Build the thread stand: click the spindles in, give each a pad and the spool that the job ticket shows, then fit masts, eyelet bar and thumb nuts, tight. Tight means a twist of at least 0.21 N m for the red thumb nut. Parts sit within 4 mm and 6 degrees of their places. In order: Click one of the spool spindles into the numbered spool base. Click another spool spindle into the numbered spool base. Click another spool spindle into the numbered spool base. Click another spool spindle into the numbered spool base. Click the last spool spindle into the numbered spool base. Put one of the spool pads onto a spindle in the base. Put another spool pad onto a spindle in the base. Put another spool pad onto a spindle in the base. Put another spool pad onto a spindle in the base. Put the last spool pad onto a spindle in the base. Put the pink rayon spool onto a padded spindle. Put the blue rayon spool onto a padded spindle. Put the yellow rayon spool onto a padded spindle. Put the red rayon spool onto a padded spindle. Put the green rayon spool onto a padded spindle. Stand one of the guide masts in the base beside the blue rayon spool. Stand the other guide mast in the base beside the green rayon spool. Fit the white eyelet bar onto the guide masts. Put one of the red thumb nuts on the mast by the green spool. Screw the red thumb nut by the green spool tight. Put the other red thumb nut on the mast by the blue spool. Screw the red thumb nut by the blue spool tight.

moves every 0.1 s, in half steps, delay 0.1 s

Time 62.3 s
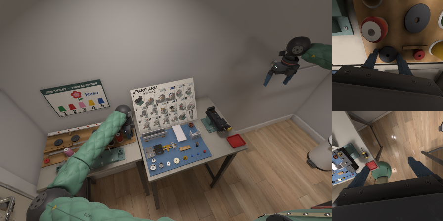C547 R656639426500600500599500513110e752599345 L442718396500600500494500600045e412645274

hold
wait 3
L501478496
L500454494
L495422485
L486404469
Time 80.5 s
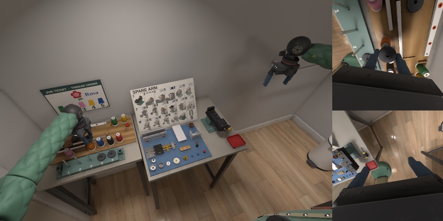C547 R656639426500600500599500513110e752599345 L391695371500600501508499600046e399617245

L519490409501500498500
L512500438
L506504466
hold
hold
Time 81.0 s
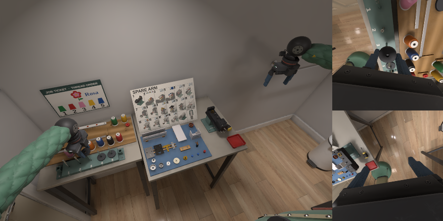C547 R656639426500600500599500513110e752599346 L395694350500600501508499600046e398598229

hold
hold
hold
L503494497
hold
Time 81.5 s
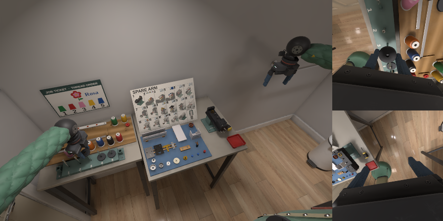C547 R655639426500600500599500513110e752599345 L394694350501600501507499600046e398598229

hold
hold
L503502497
L503506497499500502500
L503512497
L503514499
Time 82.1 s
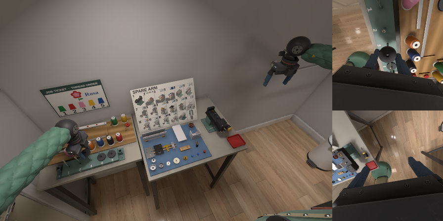C547 R656639426500600500599500513110e752599345 L395695350500600501508499600046e398599229

L501524498
L501536498500500500500
L501552498
L501558498
L503556497
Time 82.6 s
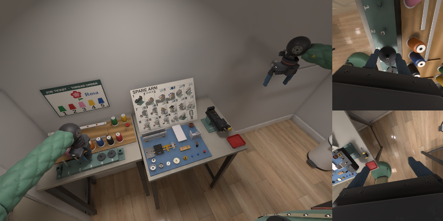C547 R656639426500600500599500513110e752599346 L394703350500600500507500600046e398602231

L503546497
L503530497
L503518499
hold
hold
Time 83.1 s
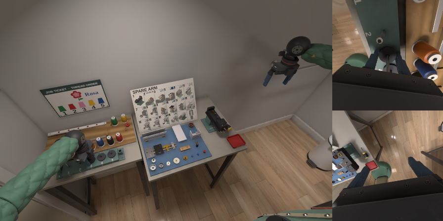C547 R656639426500600500599500513110e752599345 L395715350500600500507500600046e398608233

L501496496
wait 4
L501498498
hold
hold
L501498498500500500510
hold
hold
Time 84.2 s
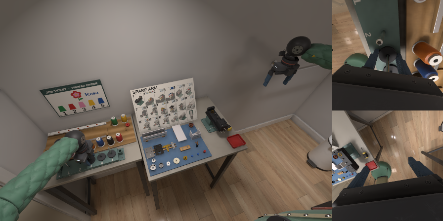C547 R656639426500600500599500513110e752599346 L394715350500600500507500600056e398608233

hold
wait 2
L503478499
L500454500
L489424511
L476410525
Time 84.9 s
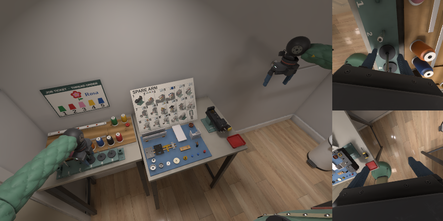C547 R655639426500600500599500513110e752599346 L394710350500600500507500600056e398606233

L451426550500504500500
L430460572500510500500e506570569
L419500585500522500500
L416522588499536502500
L417536584499546502500
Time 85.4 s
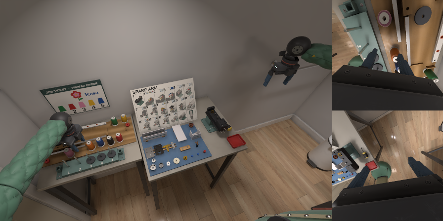C547 R655639426500600500599500513110e752599346 L376700368501600500522500598056e399618246

L418536582501550503500
L422534577501546503500
L433534569501538503500
L450534554501526503500
L469528531501514503500
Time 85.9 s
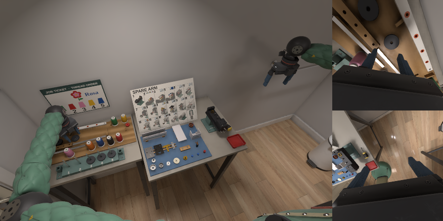C547 R656639426500600500599500513110e753599345 L357710387501600500554499584056e407634271

L485516511
hold
hold
hold
L503510499499500502500
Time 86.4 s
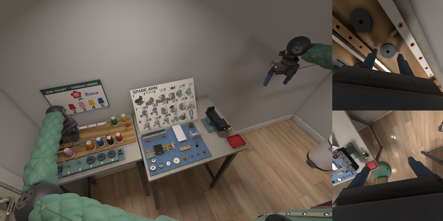C547 R656639426500600500599500513110e753599345 L355712389500600500556499583056e409636275

L504524501
L504528501
L503520499
L501506496
hold
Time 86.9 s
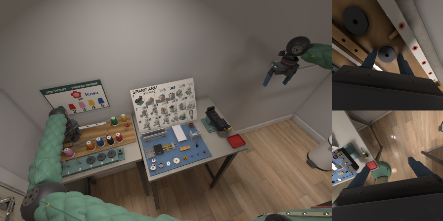C547 R655639426500600500599500513110e753599345 L355719389500600500556500583056e410638277

hold
L503496497500500500485
hold
hold
hold
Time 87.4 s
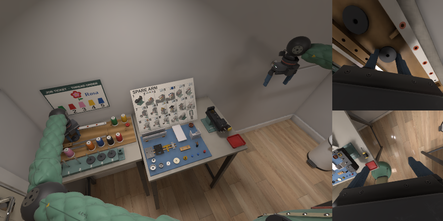C547 R656639426500600500599500513110e752599345 L355718389500600500556500583046e410638277

hold
hold
L501472496e503492516
L505448491500498500500e495480502
L515418471500496500500
L532408448500494500500
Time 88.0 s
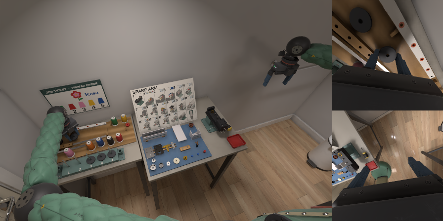C547 R655639426500600500599500513110e753599345 L356710387500600500555501583046e407633272

L546414419500492500500
L560432398500492500500
L565454390501490498500
L566464388501490498500
L566474388499490497500
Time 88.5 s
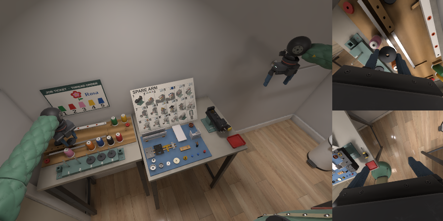C547 R656639426500600500599500513110e752599345 L370695364498600500549501587046e399614242

L564478394499492497500
L551490416
L534500442
L518504470
L507502488500498500500
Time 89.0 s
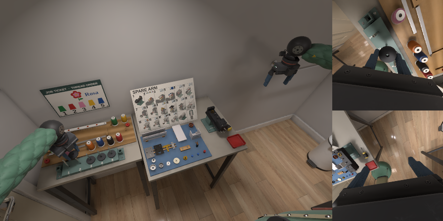C547 R656639426500600500599500513110e752599345 L381693346499600500546501589046e398596228

hold
L503496499500500500500
hold
hold
hold
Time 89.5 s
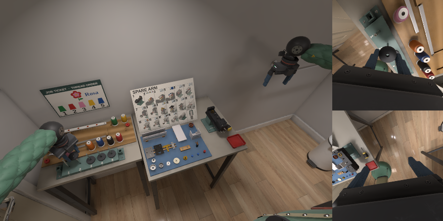C547 R655639426500600500599500513110e752599345 L381694345500600500545501589046e398595227

hold
hold
L502496501
L502496501
hold
hold
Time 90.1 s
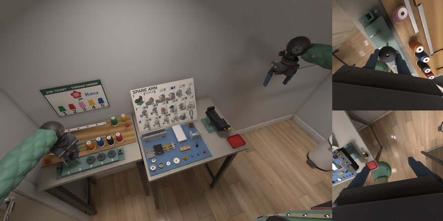C547 R655639426500600500599500513110e752599346 L381694346500600500545501589046e398595227

L501500496
L501506496
L501512496
L503516497
L503526497
L501536496
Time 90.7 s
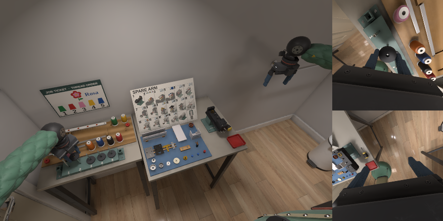C547 R656639426500600500599500513110e752599346 L381696346500600500545500589046e398596227

L501550496
L503558497
L505556498
L503546499
L503530499
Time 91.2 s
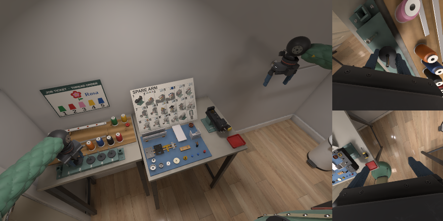C547 R655639426500600500599500513110e752599346 L381710345500600500545501589046e398603230

L503518497
hold
L501498498
hold
hold
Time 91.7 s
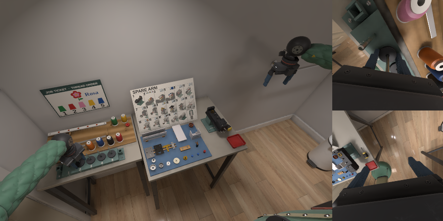C547 R656639426500600500599500513110e752599345 L381715345500600500545500589046e398605231

L503496499500500500510
hold
hold
hold
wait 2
L501472498
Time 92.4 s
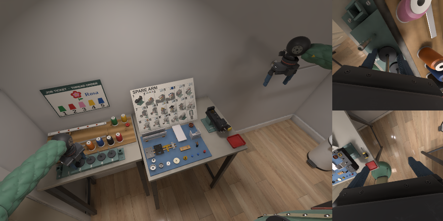C547 R656639426500600500599500513110e752599345 L381715345500600499545501589056e398605232

L498448506
L482426532502502501500
L467428560500504500500
L441446583500506500500e506576575
L419470591500506500500e512586592
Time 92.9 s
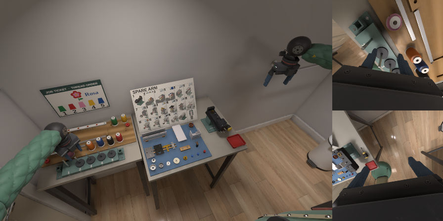C547 R656639426500600500599500513110e752599346 L374701356500600500547500588056e398610237

L399484586500508500500
L389490574500508500500
L382494563501508503500
L383502556501508503500
L400524546501506503500
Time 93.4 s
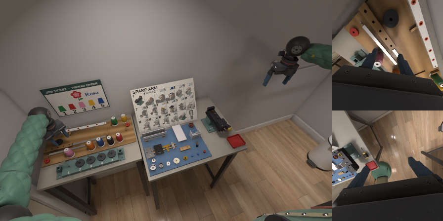C547 R655639426500600500599500513110e752599345 L345699375501600500553499585056e403627263

L417546539501506503500
L443558526
L472554511499502504500
L492536499
L500514496
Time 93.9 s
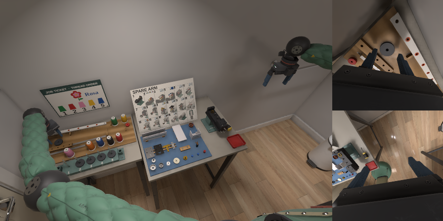C547 R655639427500600500599500513110e752599345 L332711382501600500555500583056e411633284

hold
hold
L503510497
L505524498502502501500
L505528498
